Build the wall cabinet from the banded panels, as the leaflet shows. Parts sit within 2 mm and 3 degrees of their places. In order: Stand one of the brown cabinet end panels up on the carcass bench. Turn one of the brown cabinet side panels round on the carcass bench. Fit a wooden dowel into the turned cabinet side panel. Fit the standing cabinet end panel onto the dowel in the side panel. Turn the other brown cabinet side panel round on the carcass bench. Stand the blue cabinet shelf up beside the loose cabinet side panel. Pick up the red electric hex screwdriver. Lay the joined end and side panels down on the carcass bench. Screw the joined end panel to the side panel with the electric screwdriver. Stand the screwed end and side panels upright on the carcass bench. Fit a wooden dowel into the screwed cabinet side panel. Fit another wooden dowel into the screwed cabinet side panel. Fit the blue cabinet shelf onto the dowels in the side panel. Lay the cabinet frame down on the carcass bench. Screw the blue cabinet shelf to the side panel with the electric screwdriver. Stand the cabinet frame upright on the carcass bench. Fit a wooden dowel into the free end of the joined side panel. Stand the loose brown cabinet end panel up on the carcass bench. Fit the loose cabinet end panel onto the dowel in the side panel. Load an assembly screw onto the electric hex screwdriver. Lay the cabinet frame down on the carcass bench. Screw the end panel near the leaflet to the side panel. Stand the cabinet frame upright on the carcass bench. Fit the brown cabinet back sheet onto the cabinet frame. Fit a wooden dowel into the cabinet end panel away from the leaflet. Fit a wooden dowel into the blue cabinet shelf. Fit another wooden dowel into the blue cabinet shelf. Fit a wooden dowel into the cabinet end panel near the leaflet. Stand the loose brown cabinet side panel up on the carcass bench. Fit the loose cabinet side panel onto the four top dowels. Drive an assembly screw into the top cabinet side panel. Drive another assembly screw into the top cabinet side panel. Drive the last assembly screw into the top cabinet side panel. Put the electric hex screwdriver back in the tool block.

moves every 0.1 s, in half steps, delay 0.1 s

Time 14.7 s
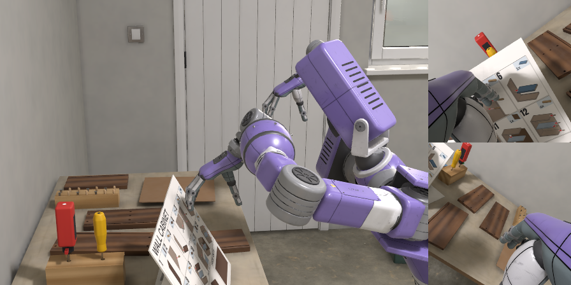C517 R554617685500600500400500491096t515488623i521606624m504606625r487607622e606631715 L499643582500600500600500509096t515512623i521394624m504394625r487393622e538609511

hold
R500496500 L500496500e497506502
R502484499e503486500 L500484500e492512506
R503472500e503472500 L500470500e491508509
R503460500e497464502 L502458499e494498512
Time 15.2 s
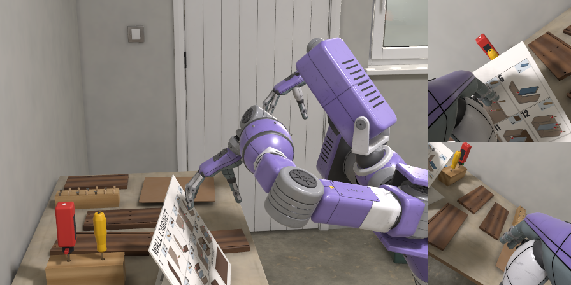C517 R554614685500600500400500491096t515488623i521606624m504606625r487607622e606629715 L499640582500600500600500508096t515512623i521394624m504394625r487393622e538611512

R500450500e491454501 L503448500e495490513
R500454500e498456501 L501454502e498486511
R500460500501500502500e501462502 L500462500498500501500e499484508
R500458500e501460502 L500460500e500480507
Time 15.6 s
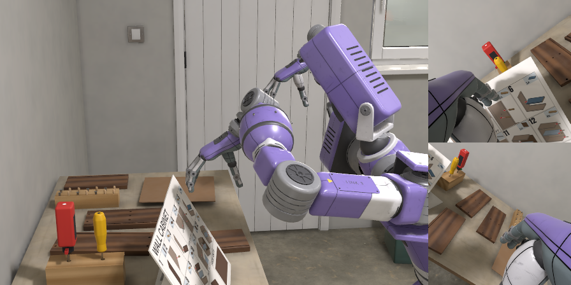C517 R555604685500600500400500491096t515488623i521606624m504606625r487607622e605620715 L499630582500600500600500508096t515512623i521394624m504394625r487393622e537609514

R500456500e501456502 L500456500e501476509
R500454500e500456500 L498454501e501476509
R500456500e501458502 L500458500e501478509
R500456500e500458500 L500458500e501478509
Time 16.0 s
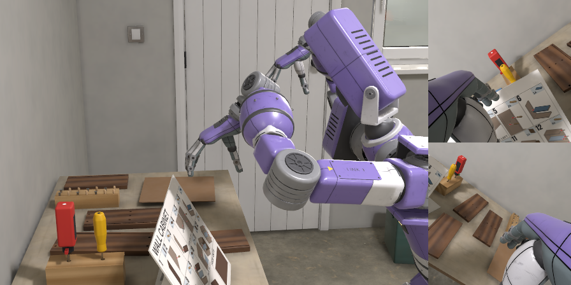C517 R555594685499600500400499491096t515488623i521606624m504606625r487607622e605610716 L499620582499600500600501508096t515512623i521394624m504394625r487393622e537604517

R500456500e500458500 L500456500e501478512
R497458500e500456500 L498460501e501482512
R497470500e507464500 L497472500e501490509
R497482500499500498500e510474500 L497484500502500499500e501500509
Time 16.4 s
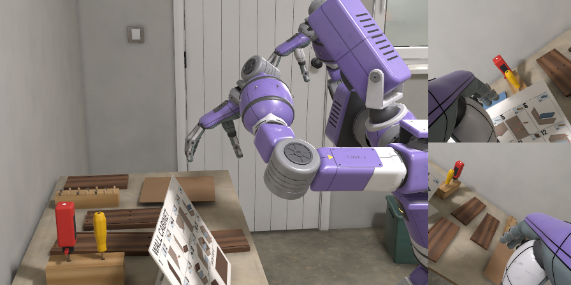C517 R554585685499600500400499491096t515488623i521606624m504606625r487607622e605601716 L499611582499600500600501509096t515512623i521394624m504394625r487393622e537599519

L500498500e501510504
Le500506503
hold
hold
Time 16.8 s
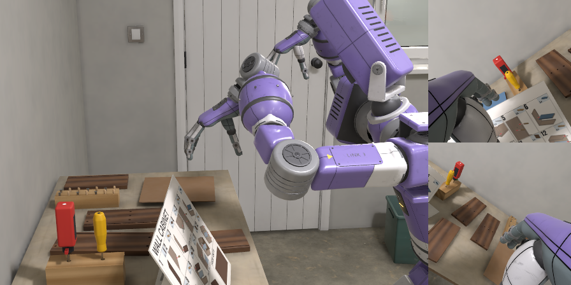C517 R554584685500600500400500491096t515488623i521606624m504606625r487607622e607597716 L499610582500600500600500509096t515512623i521394624m504394625r487393622e537600520

hold
R504520495495494503500 L502500482498498501500e507492478
R509546491492488506500e571534494 L503502459498496504500e517482451
R517572486486482508500e599554484 L507504434499494506500e530474425
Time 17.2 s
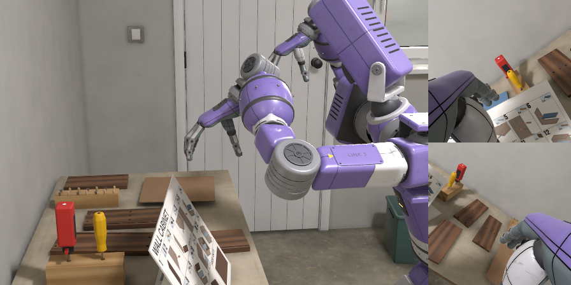C517 R554587684499600498401499488096t515488623i521606624m504606625r487607622e610599716 L499611580499600499600501509096t515512623i521394624m504394625r487393622e537599519

R519592482481478511500 L507508417499492508500e545468407
R519602482479476512500 L508508407499492508500
R519606482479474512500 L508508404499492508500e566466407
R519606482478474511500 L506512405499492508500e570470412
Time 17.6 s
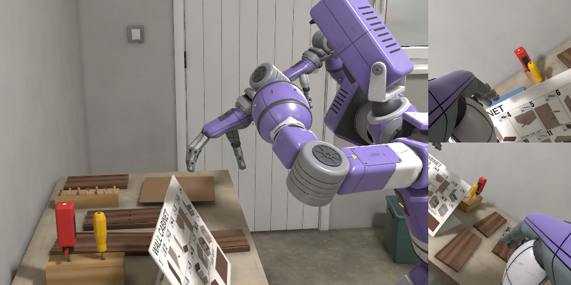C517 R558608680493598483405488472096t515488623i521606624m504606625r487607622e632613710 L501612561493600498599507515096t515512623i521394624m504394625r487393622e546595500

R521606481478474511500 L509508401499490508500e566500424
R518606480479474512500 L507508402497490507500
R518606480479474512500 L507508402497490507500
R518608480481474511500e529566433 L506510401497492510500
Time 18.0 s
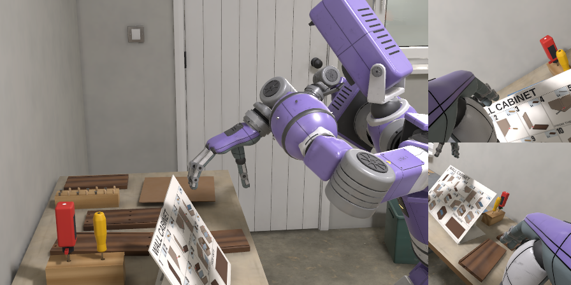C517 R562632674489593465414474457096t515488623i521606624m504606625r487607622e646632697 L502614539487599496597514522096t515512623i521394624m504394625r487393622e561593483

R518606480481474511500e517552441 L507510402497492510500
R514608478481472511500 L509512401499490508500
R505604477485470510500 L506512405499490508500
R482588471492468510500 L507510412496492508500
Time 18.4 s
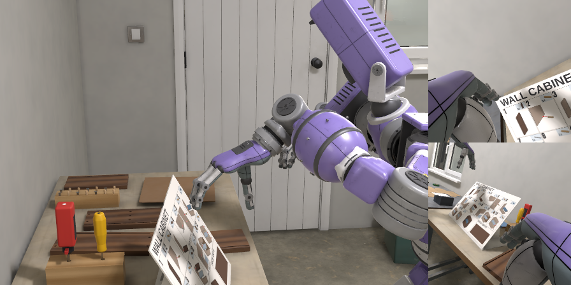C517 R565655669490586449427459445096t515488623i521606624m504606625r487607622e650646683 L503617517480598494594521528096t515512623i521394624m504394625r487393622e579597471

R459574466500466510500 L507508419497492507500
R436548462509466509500 L503506439499494506500
R422524462516466508500 L502504462498496504500
R412512462520468508500 L501502480
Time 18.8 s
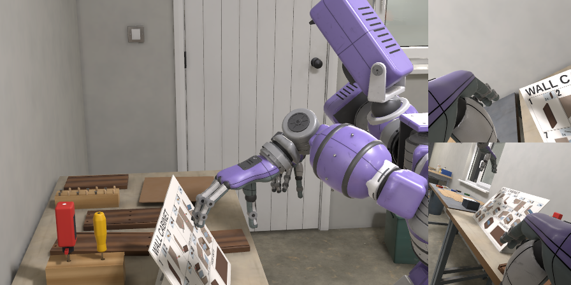C517 R555669661498586449447455428096t515488623i521606624m504606625r487607622e638653686 L504619501476597491591525533096t515512623i521394624m504394625r487393622e593599466

R409504461520472508500
R405500459521472509500
R405500459523470508500
R404502460523470508500
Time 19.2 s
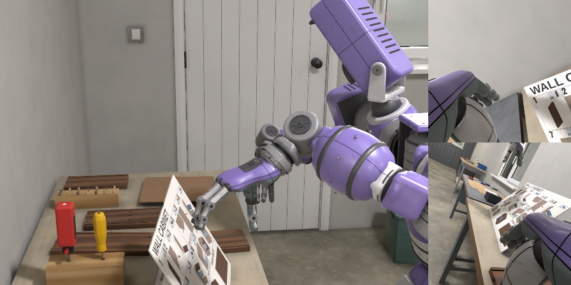C517 R535671652503593463469466411096t515488623i521606624m504606625r487607622e613651698 L504619500476597490591526533096t515512623i521394624m504394625r487393622e594600465

R407502462521472509500
R409500461520472511500e373496472
R407500458520472511500e373496455
R407502458521472509500e379490446
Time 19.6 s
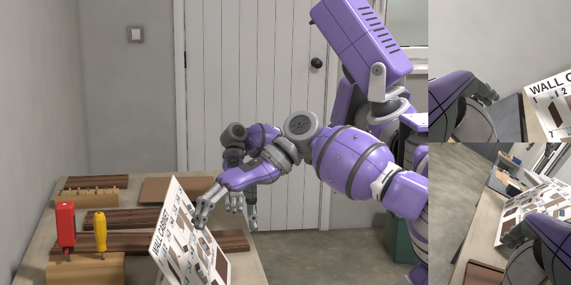C517 R514672645504598480492480402096t515488623i521606624m504606625r487607622e583646698 L504619500476597490591526533096t515512623i521394624m504394625r487393622e594600465

R411506460521472509500
R421526465519474509500
R442546473515480507500
R470550485508490504500
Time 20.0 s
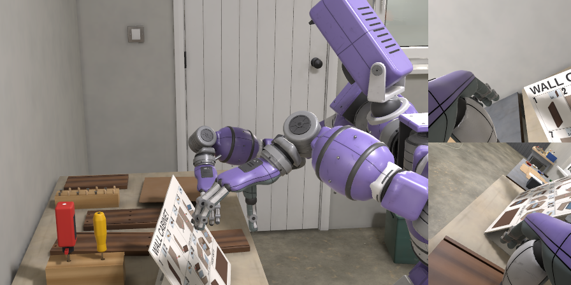C517 R496676637501600495513495401096t515488623i521606624m504606625r487607622e558644685 L504619500476597490591526533096t515512623i521394624m504394625r487393622e594600465

R489542495
R500526500
R500508500
hold
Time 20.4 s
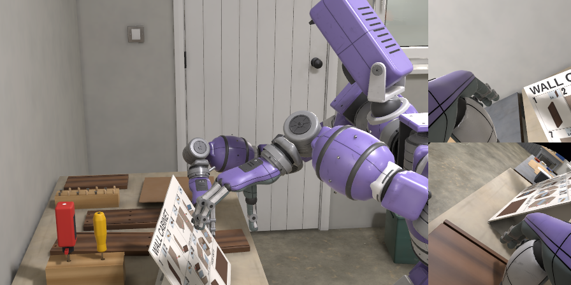C517 R494684636500600497516497401096t515488623i521606624m504606625r487607622e555646680 L504619500476597490591526533096t515512623i521394624m504394625r487393622e594600465

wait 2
Rt500497499i500504498m500502499
Rt499489495i500513494m500508496r500505498
Rt500482489i500521487m500516490r500513492
Rt500480486i500521485m500519487r500516489
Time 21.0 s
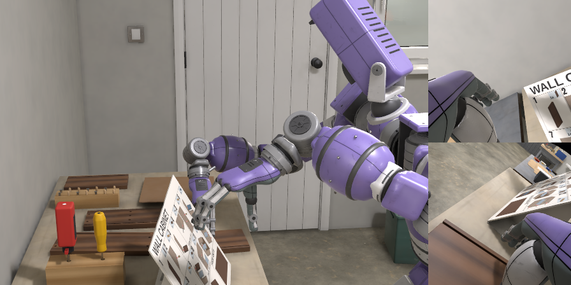C517 R494684636500600497516497401096t514481620i521613621m504612623r487610620e555646680 L504619500476597490591526533096t515512623i521394624m504394625r487393622e594600465

Rt500486488i500513488m500513489r500515489
Ri500506492m500509492r500509492
Rt498498497i500502496r500508493
Rt499500499r500505496
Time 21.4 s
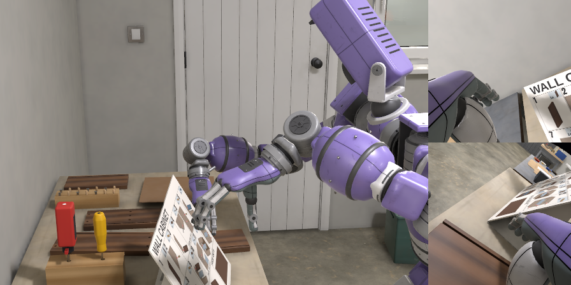C517 R494684636500600497516497401096t514464607i521630607m504629609r487627608e555646680 L504619500476597490591526533096t515512623i521394624m504394625r487393622e594600465

R500502500t501503502i500496503m500497503r500497503
R497514500t502504505i500495505m500495505r500495504
R496528498i500496504m500495505r500495504
R496536498t500503504i500496504m500494505r500495504
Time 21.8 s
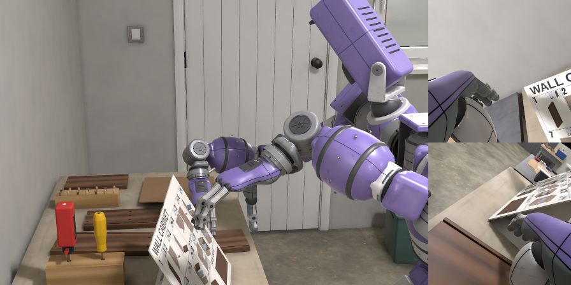C517 R493686636500600497516497401096t515467610i521626610m504627612r487626609e555646680 L504619500476597490591526533096t515512623i521394624m504394625r487393622e594600465

R496536498t500504502i500495504m500495503
R499532498t500504502
R500528500
R500526500t500502501
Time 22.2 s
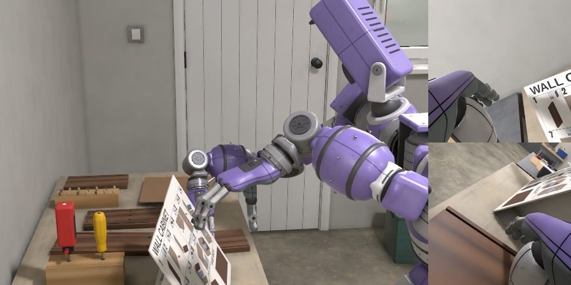C517 R493693636500600497516497401096t515471613i521621615m504621616r487622612e555648677 L504619500476597490591526533096t515512623i521394624m504394625r487393622e594600465

R500524500t500503502i500496502m500498501
R500514500t500499500i501500500m500500501
R500504500t500501501i500498501m500499501
Rt500510505i500494503m500496501
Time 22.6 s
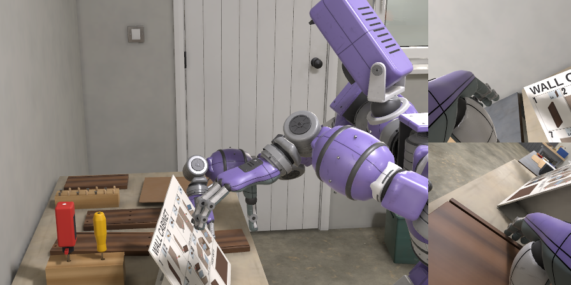C517 R493697636500600497516497401096t515473614i521619616m504621616r487622612e556649676 L504619500476597490591526533096t515512623i521394624m504394625r487393622e594600465

Rt500500499i500501500m500500499
Rt500499500i500501500m500499501r500498502
R500504500t500500499i500501500r500497502
R500508500t500510505i500494503m500496502
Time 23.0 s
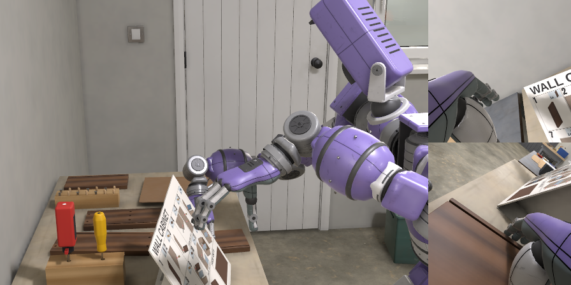C517 R493697636500600497516497401096t515475616i521618617m504619617r488621613e556649676 L504619500476597490591526533096t515512623i521394624m504394625r487393622e594600465

R499508498t499500500i499500500m500500501
R499508498500500497500t500498499i500502499
R500512500
R500500500500500500500t499499500
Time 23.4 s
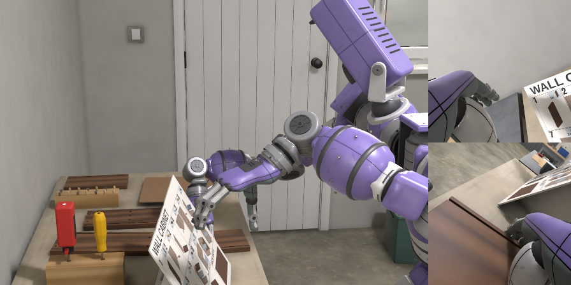C517 R492698635501600498516497401096t516476616i521618617m504618618r488619614e555649676 L505619500476597490591526533096t515512623i521394624m504394625r487393622e594600465

Rt499499500
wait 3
Rt500501500
Rt500502501i500496502m500495502r500498502
Rt500505503i500494504m500494504r500496503
